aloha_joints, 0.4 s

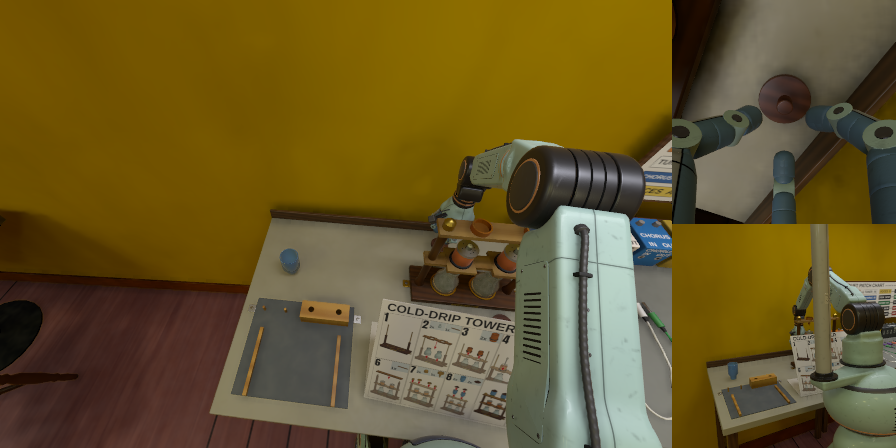R joints 7 52 73 1 47 -8, 590 -74 815, 0 0 -100, 100 0 0, 38, tips 0 -27 147, 23 14 146, -23 13 146. Torso joints 273. Base. Head 6 52. Camera 48 218 1516, 61 6 -79, 10 -99 0
[0.117, 0.903, 1.282, 0.017, 0.819, -0.133, 0.27, 0.000, -0.027, 0.147, 0.023, 0.014, 0.146, -0.023, 0.013, 0.146, 0.273, 0.000, 0.000, 0.000, 0.104, 0.908]

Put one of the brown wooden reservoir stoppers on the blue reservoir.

[0.116, 0.914, 1.282, 0.018, 0.804, -0.131, 0.26, 0.000, -0.025, 0.147, 0.021, 0.013, 0.147, -0.021, 0.012, 0.146, 0.273, 0.000, 0.000, 0.000, 0.104, 0.908]
